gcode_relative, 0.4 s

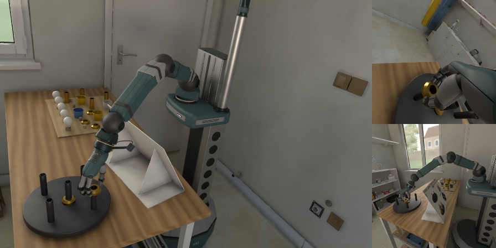R 671 431 121, 0 0 -100, 83 56 0, 40, tips 15 18 124, 21 73 125, 4 74 125. Base. Camera 869 1206 796, -51 -74 -44, -85 50 14

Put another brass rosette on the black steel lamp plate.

G91 G1 X0.0 Y0.0 Z-51.8 A0.0 B0.0 C0.0 S25.7
